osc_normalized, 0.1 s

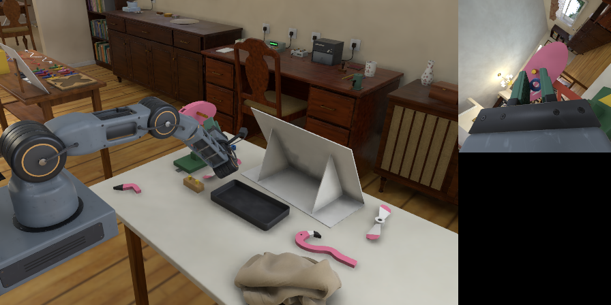R 691 108 987, 41 81 42, 71 1 -71, 21. Base. Camera -167 -838 1556, 62 62 -47, 71 -71 1

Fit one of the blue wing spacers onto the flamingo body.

[0.007, 0.001, 0.014, -0.003, 0.006, -0.006, 1.00, 0.000, 0.000, 0.000]
